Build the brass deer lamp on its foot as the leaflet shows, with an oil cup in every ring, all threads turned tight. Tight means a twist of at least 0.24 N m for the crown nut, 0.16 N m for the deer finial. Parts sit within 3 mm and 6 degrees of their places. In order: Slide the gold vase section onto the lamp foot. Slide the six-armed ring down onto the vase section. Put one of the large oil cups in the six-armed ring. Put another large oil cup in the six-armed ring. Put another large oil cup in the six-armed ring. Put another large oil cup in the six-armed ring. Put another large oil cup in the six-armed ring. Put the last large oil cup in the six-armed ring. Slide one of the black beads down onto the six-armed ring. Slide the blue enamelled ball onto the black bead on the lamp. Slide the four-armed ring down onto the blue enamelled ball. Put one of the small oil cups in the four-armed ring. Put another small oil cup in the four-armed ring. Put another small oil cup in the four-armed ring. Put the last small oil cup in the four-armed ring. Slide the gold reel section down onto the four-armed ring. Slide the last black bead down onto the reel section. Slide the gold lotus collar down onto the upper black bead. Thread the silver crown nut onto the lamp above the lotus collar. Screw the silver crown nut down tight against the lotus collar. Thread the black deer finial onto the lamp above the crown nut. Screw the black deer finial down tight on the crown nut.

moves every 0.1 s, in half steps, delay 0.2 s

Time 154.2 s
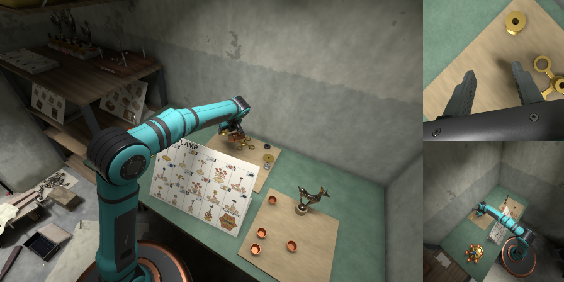C542 R527680464484591539592500538048

R601536505501530498500
R571534503500518498500
R542528502
R518516501
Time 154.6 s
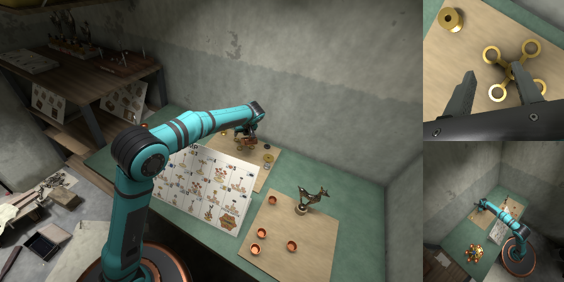C542 R548687465492591541598501518048

R504506501
hold
R498498498
hold
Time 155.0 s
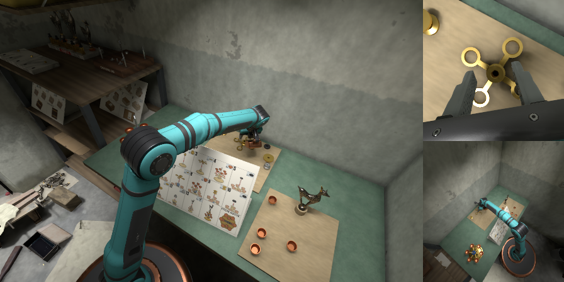C542 R552690465493591542599500516048

hold
hold
R496496499
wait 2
R496496499
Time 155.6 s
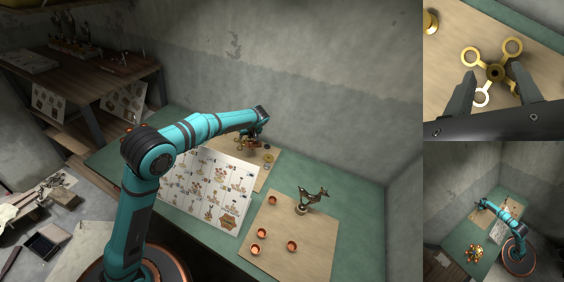C542 R552690465493591542599500515048

hold
hold
R498506500
R498516500
R498532500
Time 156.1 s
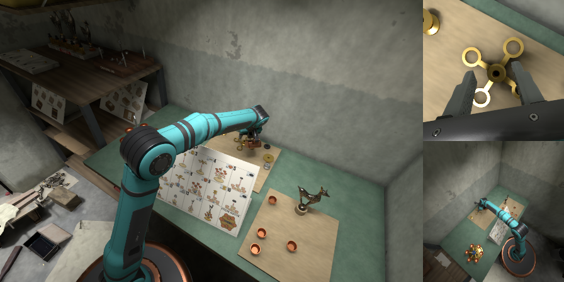C542 R552690465493591542599500516048

R496540499500498500500
R496540499
R496532499
R498520498
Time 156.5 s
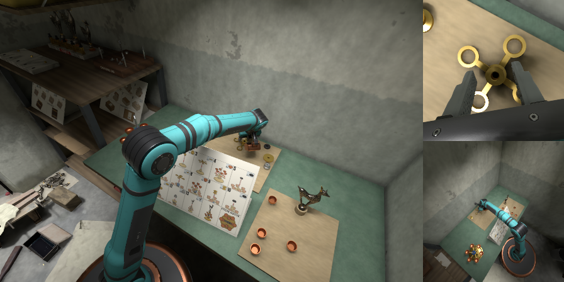C542 R552696466493591542599500516048

R498510498
hold
hold
R498496500500500500471
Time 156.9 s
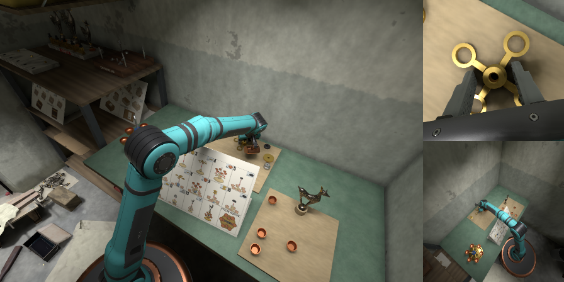C542 R552700466493591542599500516048

hold
hold
hold
hold
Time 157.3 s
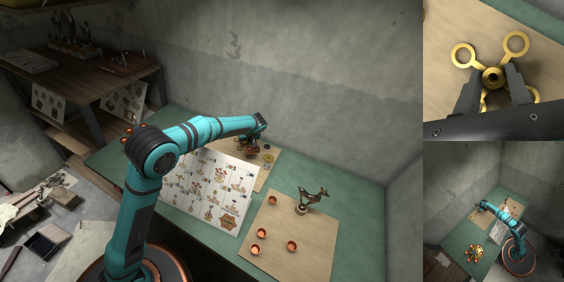C542 R552700466493591541599501516031

hold
R496490497
R494482499
R486464498
R472446495
R448426493
R424414492
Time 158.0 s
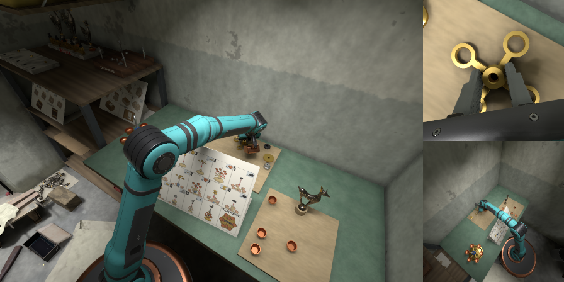C542 R550697466493591541599501516031

R404410490500498498500
R392414490
R386420489500496500500
R382426488
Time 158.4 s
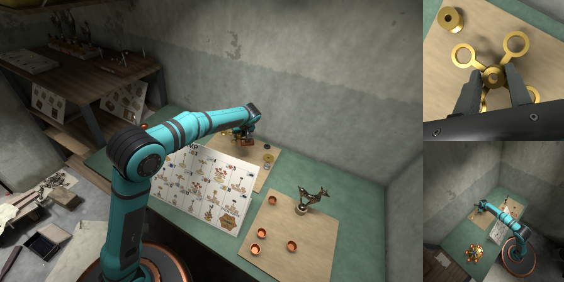C542 R538683464493591541599500517031

R380430487
R378434488
R378434488502498500500
R376438488500496500500
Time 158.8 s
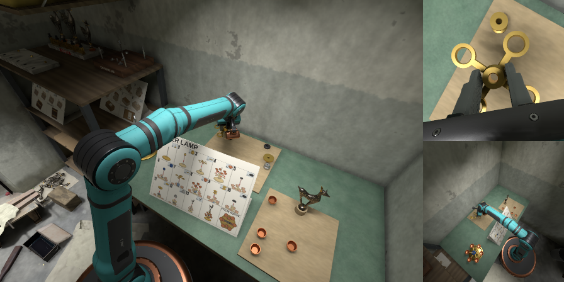C542 R517671463493591541598500518031

R376440488
R374442488500496502500
R374444488
R372446487
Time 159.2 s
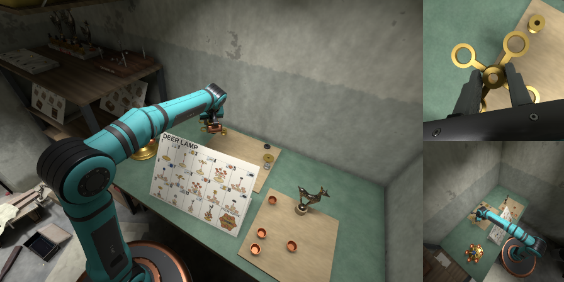C542 R496661461492591541598499519031

R372448486500496500500
R372450486
R372452488500496500500
R370454488
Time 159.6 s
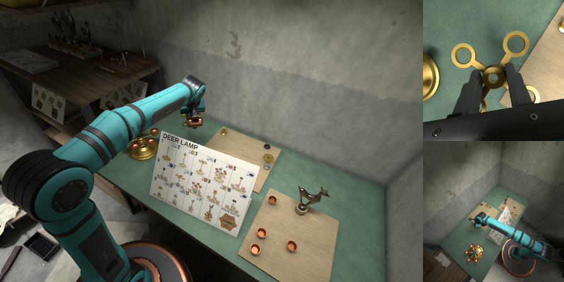C542 R474652459492591541598500521031

R370456488502496502500
R368458485
R370462487
R368466486500498500500
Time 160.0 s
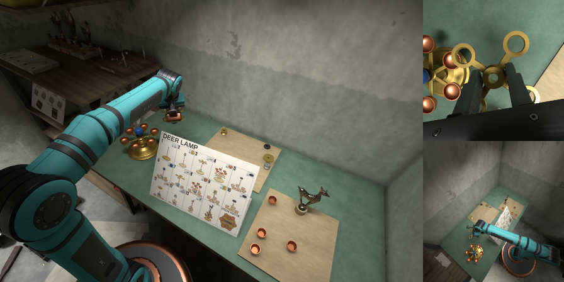C542 R454645457491591541598499522031

R367472488500496500500
R369478488
R381492488
R398506490
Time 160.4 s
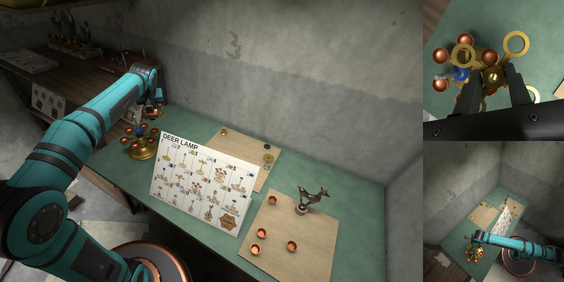C542 R428639455491591541597499523031

R430518493
R460522494
R484518496
hold
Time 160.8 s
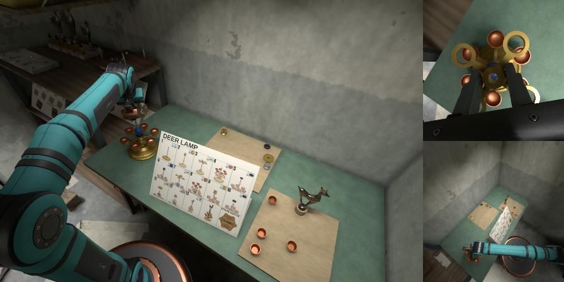C542 R412641453491591541597499524031

hold
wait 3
R502496499
hold
R502498499
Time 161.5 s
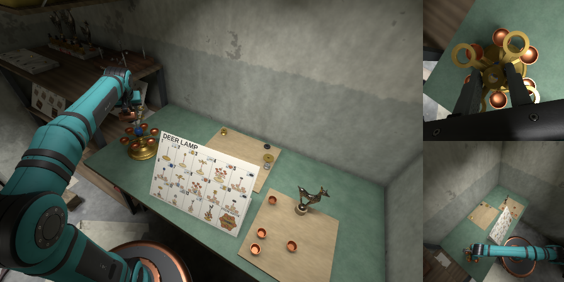C542 R411643453490591541597500524031

hold
hold
hold
hold
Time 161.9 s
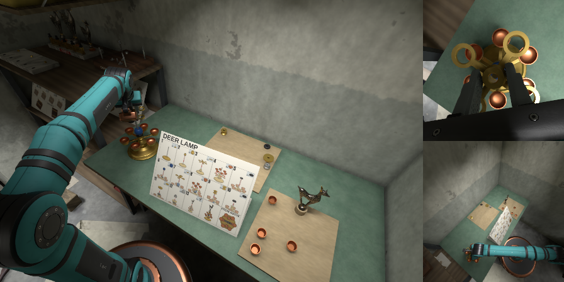C542 R411643453490591541597500524031

R500500498
R500504498
R500508500
R500510498
R500508498500498500500
R501504496
